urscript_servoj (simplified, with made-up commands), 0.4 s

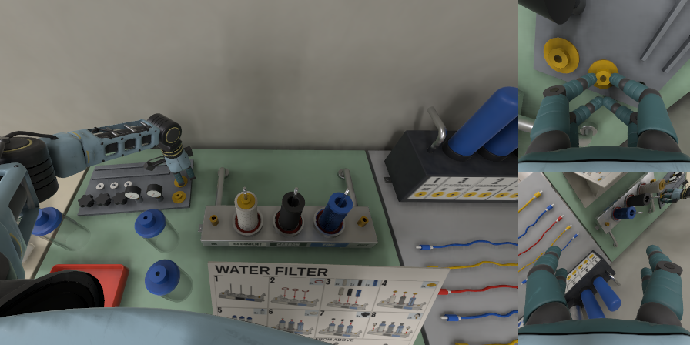R joints 36 106 -22 95 -47 96 115, 375 -436 1254, 12 47 -88, 34 81 48, 112, tips 19 -66 131, 19 66 131, -19 66 131, -19 -66 131. L joints 59 50 -89 69 78 -62 -116, 500 353 831, 0 0 -100, 74 67 0, 15, tips 19 15 131, 19 -17 131, -19 -7 128, -19 5 128. Torso joints 812. Base. Head 13 56. Camera 123 15 1501, 55 12 -83, 22 -98 0
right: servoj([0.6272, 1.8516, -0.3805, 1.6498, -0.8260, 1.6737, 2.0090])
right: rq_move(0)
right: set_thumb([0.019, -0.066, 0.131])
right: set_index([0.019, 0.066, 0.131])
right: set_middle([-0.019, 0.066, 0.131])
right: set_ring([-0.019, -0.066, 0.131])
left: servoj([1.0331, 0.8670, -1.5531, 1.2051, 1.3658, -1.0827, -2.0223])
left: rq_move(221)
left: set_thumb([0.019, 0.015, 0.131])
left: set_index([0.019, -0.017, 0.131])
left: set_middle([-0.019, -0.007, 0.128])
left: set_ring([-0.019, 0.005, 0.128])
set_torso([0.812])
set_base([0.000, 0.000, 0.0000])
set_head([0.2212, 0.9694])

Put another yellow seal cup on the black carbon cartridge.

right: servoj([0.6286, 1.8528, -0.3825, 1.6505, -0.8251, 1.6731, 2.0084])
left: servoj([1.0784, 0.9301, -1.5355, 1.3103, 1.3630, -1.1496, -1.9890])
left: rq_move(255)
left: set_thumb([0.019, 0.008, 0.128])
left: set_index([0.019, -0.005, 0.127])
left: set_middle([-0.019, -0.005, 0.127])
left: set_ring([-0.019, 0.003, 0.127])
set_head([0.2226, 0.9686])
